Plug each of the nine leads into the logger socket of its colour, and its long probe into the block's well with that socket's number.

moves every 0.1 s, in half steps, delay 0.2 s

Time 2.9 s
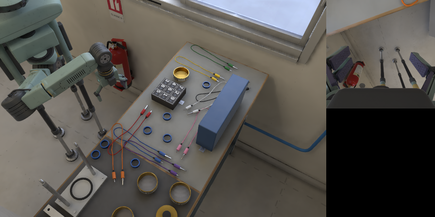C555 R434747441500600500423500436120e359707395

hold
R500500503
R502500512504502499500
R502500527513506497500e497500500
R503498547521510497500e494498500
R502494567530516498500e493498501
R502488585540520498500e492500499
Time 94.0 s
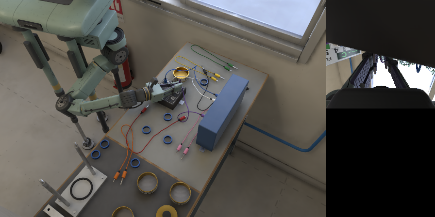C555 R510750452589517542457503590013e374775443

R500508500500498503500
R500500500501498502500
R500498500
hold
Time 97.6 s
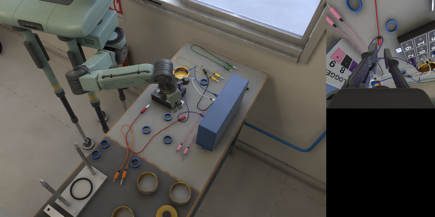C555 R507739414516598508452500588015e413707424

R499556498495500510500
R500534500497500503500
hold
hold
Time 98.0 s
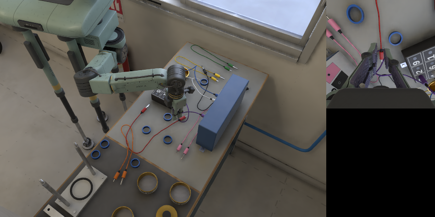C555 R507753412500600500452500588015e419709422

hold
R498532501502500499500
R497560503
R497562500e491524492
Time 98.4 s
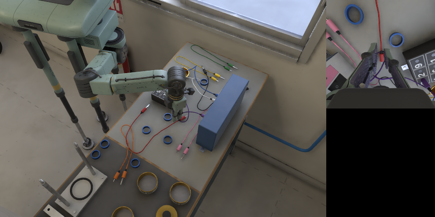C555 R507753412500600499452500588015e419709422

R500544500
R500522500
hold
hold
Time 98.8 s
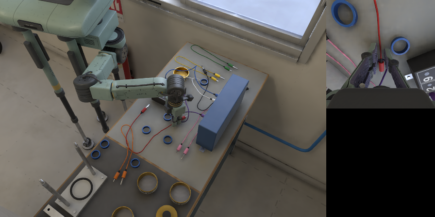C555 R507764412500600500452500588015e417714421

R498500501500500500485
hold
R500500500
hold
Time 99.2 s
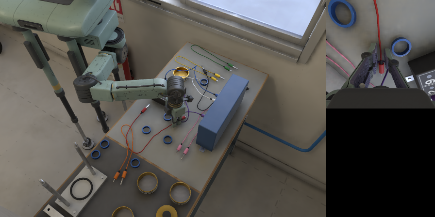C555 R507765412500600500452500588014e417714420

R502498499
R502488496
R505478493
R506472492
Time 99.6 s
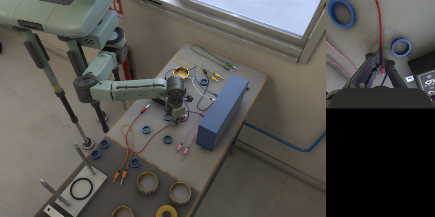C555 R507765412500600500452500588002e417714420

R505474493
R503484495
R500494497
hold
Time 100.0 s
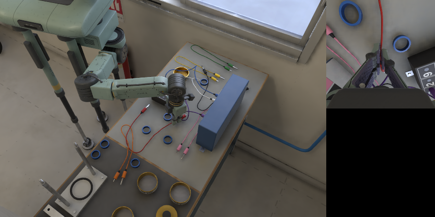C555 R508760411500600500452500588001e419712421

hold
R484500487
R467498473
R458496470e465500506
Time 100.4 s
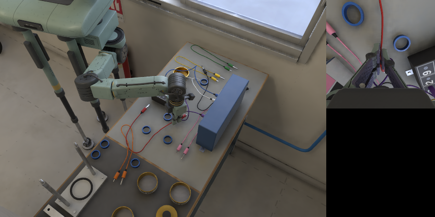C555 R507759410500600500452500587001e419712421

R456494477500496500500e462498508
R445486497500490500500e451498513
R432480516500482500500e437498519
R428480533501478502500e433496523
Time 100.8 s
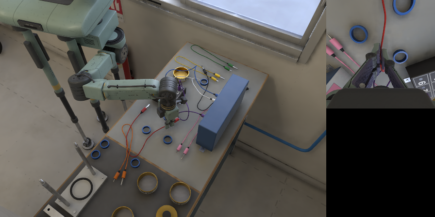C555 R498758404501600500450500587001e412713422

R428488543501478502500
R434508546501478502500
R438528542501480502500
R455542530501484502500
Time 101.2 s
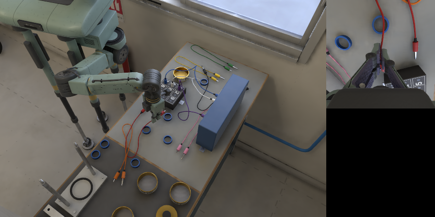C555 R483755412501600500437501578001e397713427

R473546518
R488536508501496502500
R497518503
hold
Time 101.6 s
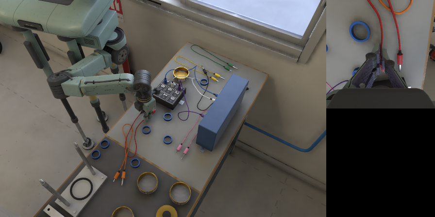C555 R474764418500600500430500571001e387719430

hold
hold
R500500500500500500520
hold
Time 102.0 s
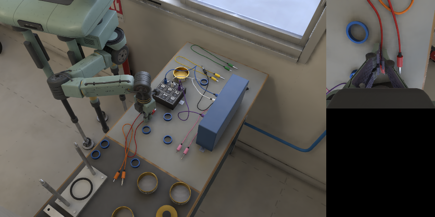C555 R474765418500600500429500571001e386720430

hold
hold
hold
hold
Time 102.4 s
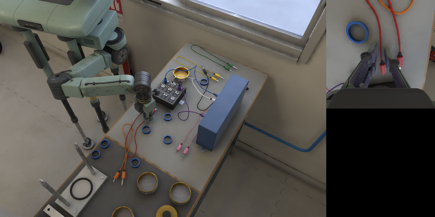C555 R474765418500600500429500571022e386720430

hold
R500484500e498486504
R500460500e502476506
R505430503500496500500e512464505
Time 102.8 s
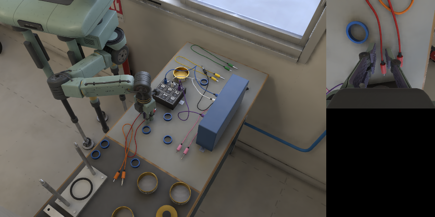C555 R474764418500600500429500571021e386719430

R513408510500490500500e521458503
R521398516500482500500e534454500
R527398522500476500500e541454499
R540416534500474500500e553464491
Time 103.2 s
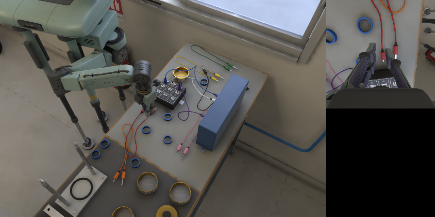C555 R477745420500600500424500565022e391711431

R557438554500472500500e570482477
R568464568501472502500e580494471
R574484574501472502500e586496474
R577494579500472500500e591498478
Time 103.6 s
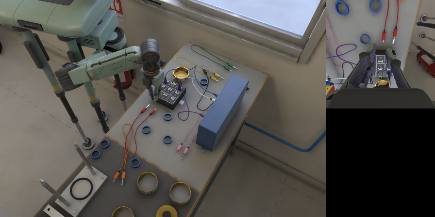C555 R486732428500600500414500551022e400706429

R575496578500474500500e586492487
R575496578502474499500e587482497
R577496579502474499500
R577496579502472499500
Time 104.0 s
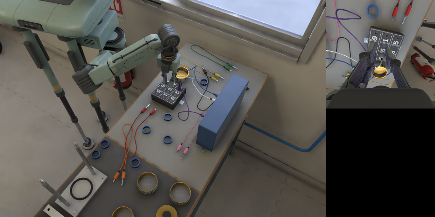C555 R502730445500600500405500532022e419704424

R577496579500472500500e601494511
R576498577500474500500e602498515
R577498579500472497500e599496524
R578504576500472497500e593494529
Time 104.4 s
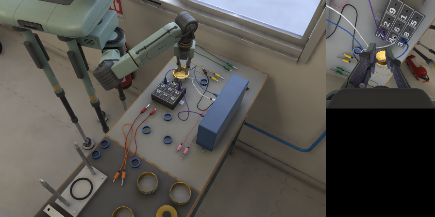C555 R519729462499600500401499512022e440701426

R578510576502474499500e592496534
R579518574502474499500e591502538
R577528571500472497500e586510540
R565548561499474498500e571524528
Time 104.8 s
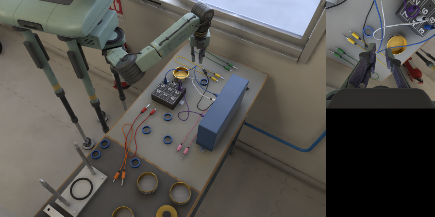C555 R536730479499600501400499492022e462699432

R548574544500480497500e550534513
R527588522502486499500e525540495
R510584505
R502560499
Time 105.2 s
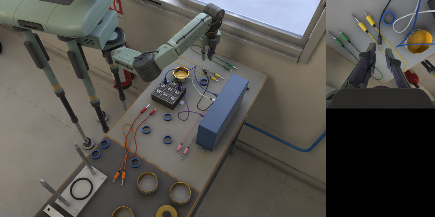C555 R549745491499600500403499474022e479706439

R500524497
hold
hold
R496528498
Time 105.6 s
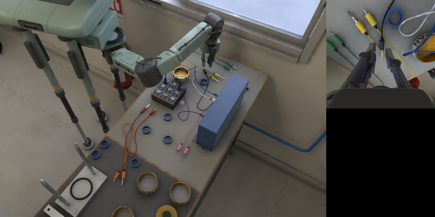C555 R549753491500600500404500473021e479710437

R493552498499500498500
R496556498
R500540500e499514493
R500526500e499506496
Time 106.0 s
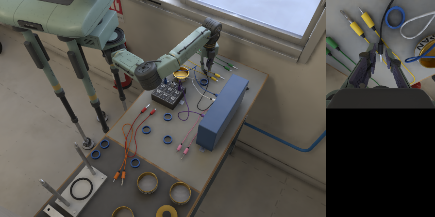C555 R548761491500600500404500473022e479714434

R500512500
hold
hold
R500500500500500500490
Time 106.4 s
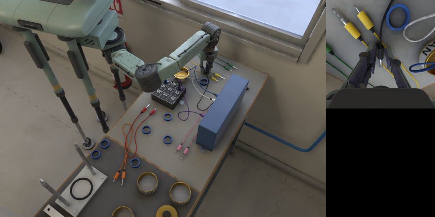C555 R548765491500600500404500473022e479715434

R500500500500500500490
R500500500500500500490
R500500500500500500486
hold
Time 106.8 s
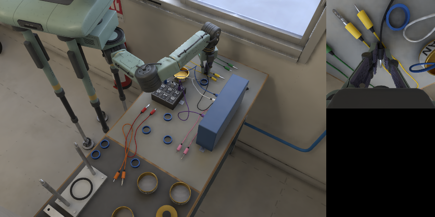C555 R548765491500600500404500473014e479715434

hold
hold
hold
hold
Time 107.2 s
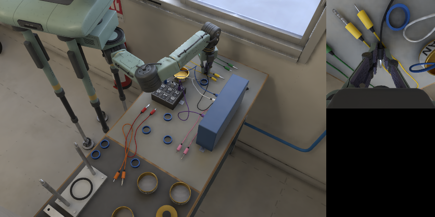C555 R548765491500600500404500473013e479715434

hold
R502476499500508500500
R507454496500516500500
R522456492500526500500
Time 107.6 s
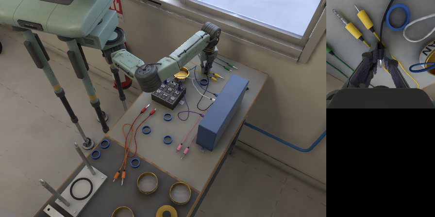C555 R548764491500600500403500474013e479715434

R540474485500534500500
R550488481500538500500
R551496480500538500500e522488523
R551500480499538498500
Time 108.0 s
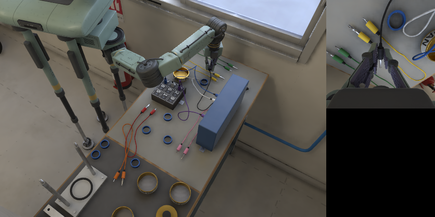C555 R554756488500600500400500495013e481711437

R554500480499540498500
R554500480499540498500
R553500479499540498500
R553498479499540498500
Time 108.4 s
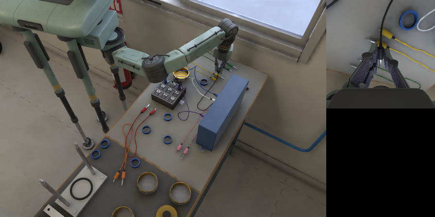C555 R566756484499600500403499525013e486710442

R553500479499538498500
R551500480499538498500e530502532
R551502480500538497500e531500534
R554504480500540497500e532504538
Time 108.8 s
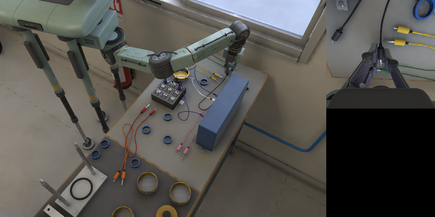C555 R577756480499600500415499552013e493711448

R550512481499538498500
R534530487499528498500
R518544493499520498500
R506538498
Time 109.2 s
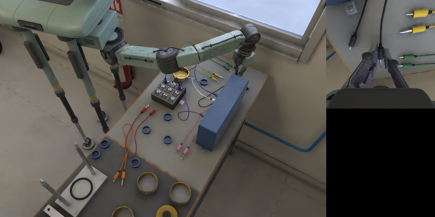C555 R588759475500600500434500575013e501713457

R500518500
R500504500
hold
R500502500
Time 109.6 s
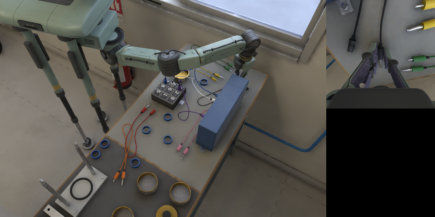C555 R589764475500600500437500578013e501716456

hold
hold
hold
R500500500500500500510
R500500500500500500508
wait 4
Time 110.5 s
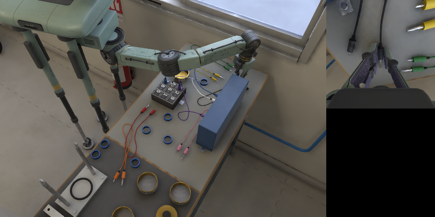C555 R589764475500600500437500578013e501716456

hold
hold
R500486500
R500462500
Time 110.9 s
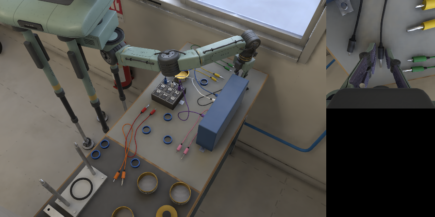C555 R589764475500600500437500578021e501716456

R494450502500490500500
R481458503500468500500e489474496
R474468504500452500500e480478486
R473476502500446500500e482486482
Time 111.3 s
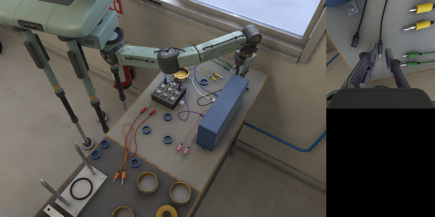C555 R588757475500600500432500574021e501713457

R471482503501444502500e479492478
R469488503501444502500
R467492504500444500500
R466496503500444500500
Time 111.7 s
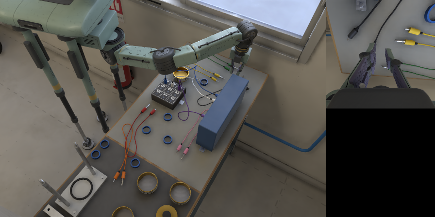C555 R581751476500600500407500536021e496709452

R466498503501444502500e476500475
R464498504501444502500e478498477
R465498506500444500500e481504477
R466500503500442500500e481506477
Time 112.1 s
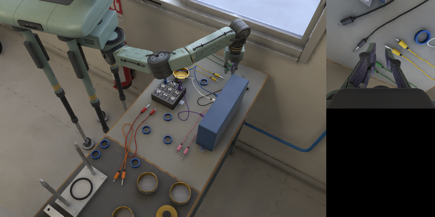C555 R574751477501600500400501499021e492710447

R466502503500442503500e479506478
R464500504500444503500e480506480
R467500504500444500500e480508480
R466502503500444500500e479510478
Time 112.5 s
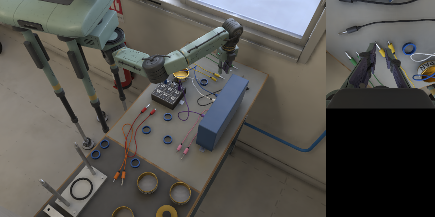C555 R567751478500600500410500457021e487710442

R466510503501454502500e482512479
R467520504501468502500
R474522504501484502500
hold
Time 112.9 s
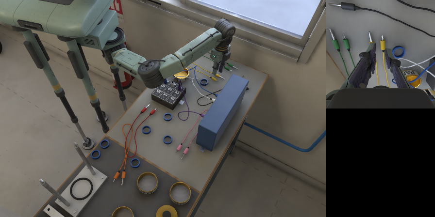C555 R559752478501600500432501427021e482712437

hold
hold
R500524500498500501500
R498548501
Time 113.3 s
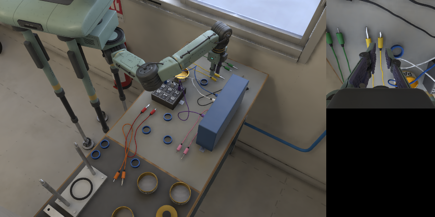C555 R557754479500600500435501424021e480714435

R500552500
R500542500
R500526500
R500512500e496500498
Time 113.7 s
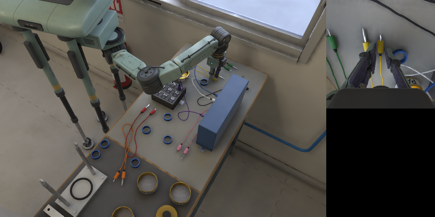C555 R557764479500600500435500424021e481719433

R500504500
hold
hold
R500502500500500500479
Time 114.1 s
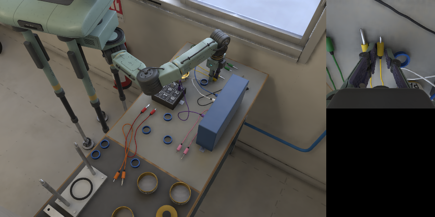C555 R557765479500600500435500424021e480719433

hold
hold
hold
hold
hold
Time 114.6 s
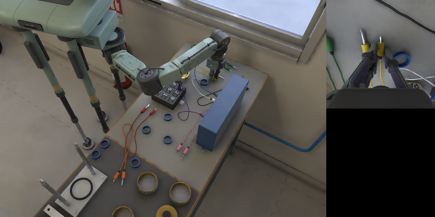C555 R557766479500600500435500424013e480719433

hold
hold
hold
hold
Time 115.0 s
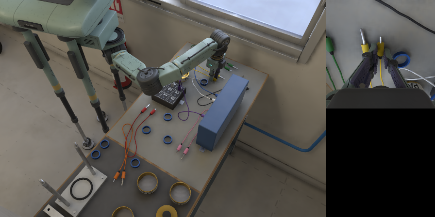C555 R557766479500600500435500424012e480719433

R498470501500498500500
R496436501
R494408502500494500500e500456516
R493400501500490500500e498450520
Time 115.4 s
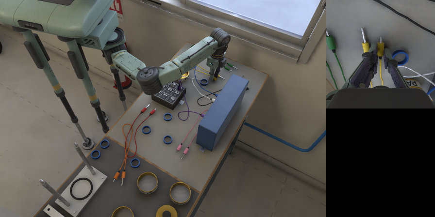C555 R557761479500600500436500424012e480719434

R491412477500490500500e491460511
R489430447500490500500e480474498
R487464419500490500500e469494482
R486496404498490501500e465508475
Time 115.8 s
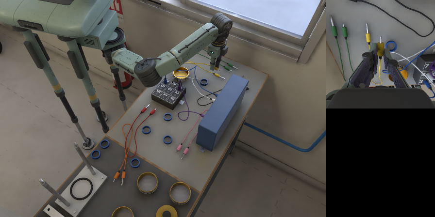C555 R555741476500600500441500419012e479710436

R488514397498492501500e465516472
R489520401500494500500e467518473
R505528425
R518534456
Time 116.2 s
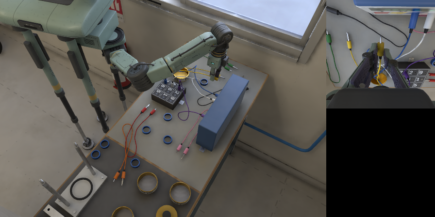C555 R552740455500600500446500416012e472710431

R517526480
R508510494
hold
hold
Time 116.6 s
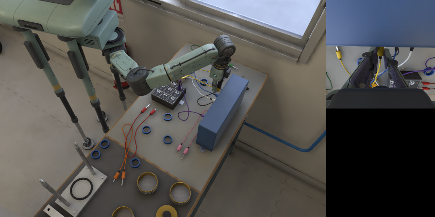C555 R554746446500600500447500415012e470714429

R504500499500498500500
R507500496
R510500494
R513500491
